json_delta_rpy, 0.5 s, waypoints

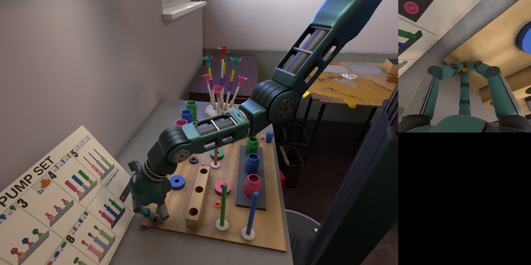R 398 443 29, 1 0 -100, -73 -69 -1, 11, tips 0 -12 153, 12 7 154, -13 7 154. Base. Camera 99 685 549, 44 -70 -56, -85 -52 -2

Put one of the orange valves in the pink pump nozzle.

{"arm": {"position": {"x": -0.1, "y": -0.2, "z": 14.3}, "rotation": {"roll": -0.1, "pitch": 0.1, "yaw": -7.5}, "grip": 0.00, "thumb": {"thumb_x": 0.0, "thumb_y": 8.2, "thumb_z": -4.8}, "index": {"index_x": -12.1, "index_y": -7.1, "index_z": -7.8}, "middle": {"middle_x": 11.1, "middle_y": -7.1, "middle_z": -7.8}}, "base": {"forward": -0.1, "left": 0.0, "turn_left": 0.0}}
